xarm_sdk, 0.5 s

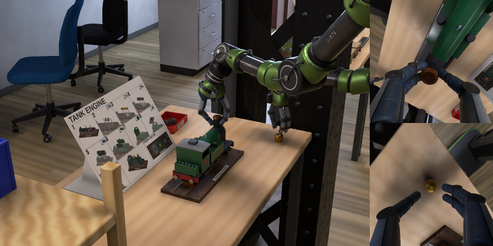R 473 -299 909, -11 8 -99, -78 62 14, 42, tips 0 -30 146, 12 29 147, -12 29 147. L 616 -52 1007, -14 -5 -99, 90 41 -15, 17, tips 0 18 145, 12 -16 146, -12 -16 146. Base. Camera -82 1416 1756, 44 -79 -42, -88 -48 -2
right.set_servo_cartesian([473.1, -299.2, 909.2, 172.1, -0.1, -128.4])
right.set_gripper_position(281)
right.move_thumb(0.0, -29.7, 145.7)
right.move_index(11.5, 28.8, 146.9)
right.move_middle(-11.5, 29.4, 147.1)
left.set_servo_cartesian([616.1, -51.8, 1006.9, -171.4, -0.7, 114.4])
left.set_gripper_position(115)
left.move_thumb(0.0, 18.2, 144.5)
left.move_index(11.5, -16.1, 146.0)
left.move_middle(-11.5, -15.8, 146.2)
base.move(0.0, 0.0, 0.0)

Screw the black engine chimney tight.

right.set_servo_cartesian([472.7, -299.0, 909.5, 172.2, -0.1, -128.4])
right.set_gripper_position(278)
right.move_thumb(0.0, -29.8, 146.1)
right.move_index(11.5, 28.7, 147.0)
right.move_middle(-11.5, 29.3, 147.1)
left.set_servo_cartesian([615.6, -53.3, 1007.0, -172.1, -0.1, 73.2])
left.set_gripper_position(14)
left.move_thumb(0.0, 3.5, 139.1)
left.move_index(11.5, -4.4, 141.5)
left.move_middle(-11.5, -5.5, 142.5)
base.move(-0.2, 0.1, 0.0)
